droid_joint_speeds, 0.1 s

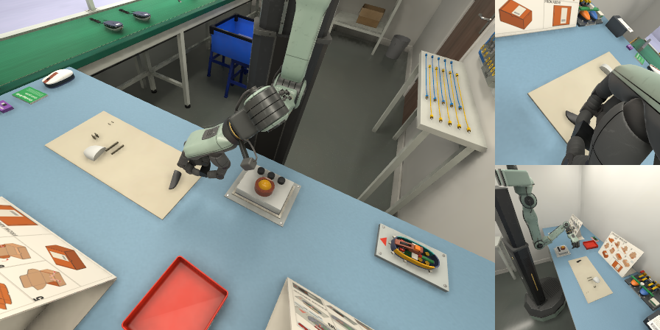R joints 19 -6 126 -39 -107 62, 378 -226 124, -1 -1 -100, -12 -99 1, 7, tips 23 37 128, 24 73 130, 8 53 78, -14 50 70. Torso joints 710. Base. Camera 746 -151 621, -64 6 -76, -4 99 11

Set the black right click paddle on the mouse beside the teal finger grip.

[-0.73, -0.08, 0.12, -0.06, -0.04, 0.00, 1.00, 0.000, 0.000, 0.000, 0.000, 0.000, 0.000, 0.000, 0.000, 0.000, 0.000, 0.000, 0.000, 0.000, 0.000, 0.000, 0.00]
